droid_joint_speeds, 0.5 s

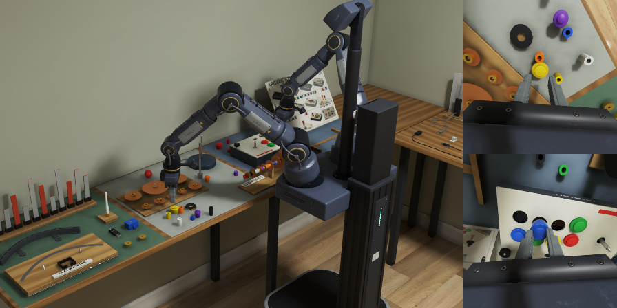R joints -6 35 -1 108 -32 35 15, 472 -167 107, 13 4 -99, -26 97 1, 22. L joints 45 34 -3 86 -16 47 6, 370 565 72, 0 0 -100, -70 71 0, 29. Torso joints 541. Base. Camera -1454 1953 1372, 66 -61 -44, -68 -73 0

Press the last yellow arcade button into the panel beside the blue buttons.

[0.00, 0.00, 0.00, 0.00, 0.00, 0.00, 0.00, 0.83, -0.01, -0.01, 0.00, 0.02, 0.00, -0.01, 0.01, 0.74, 0.000, 0.000, 0.000, 0.000]
